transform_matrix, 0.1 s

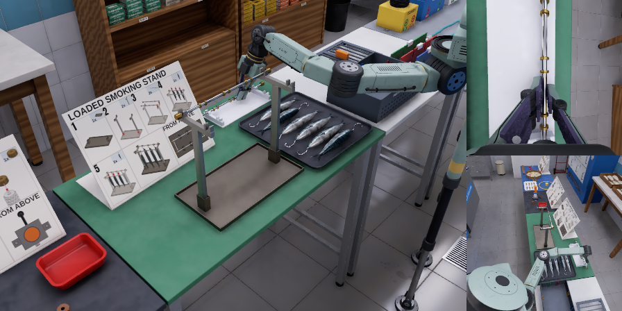R 895 199 30, 27 24 -93, 94 -26 20, 7. Base. Camera 126 1550 947, 41 -68 -61, -87 -50 -2
matrix: 0.196 0.942 0.271 0.895 0.933 -0.265 0.244 0.199 0.302 0.205 -0.931 0.030; gripper: 0.007
base: 0.000 0.000 0.000

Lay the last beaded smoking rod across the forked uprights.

matrix: 0.197 0.942 0.271 0.895 0.932 -0.266 0.245 0.199 0.303 0.204 -0.931 0.038; gripper: 0.000
